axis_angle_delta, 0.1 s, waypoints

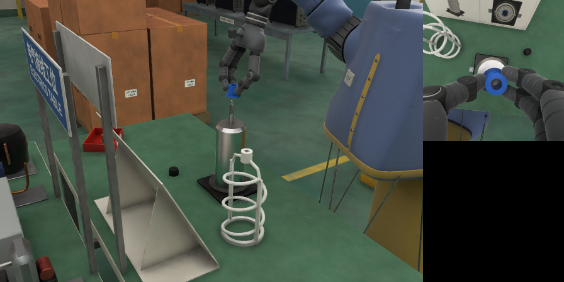R 539 3 343, 30 10 -95, 43 -90 4, 19, tips 0 -21 175, 15 20 177, -15 22 177. Camera 807 1102 720, -16 -88 -44, -98 17 1

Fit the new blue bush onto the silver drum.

position: 0.0 0.0 0.0; rotation: -0.02 -0.01 -1.00 0.4; gripper: 0.4; thumb: 0.0 2.5 -1.1; index: 0.0 -2.1 -0.9; middle: 0.0 -2.3 -1.0
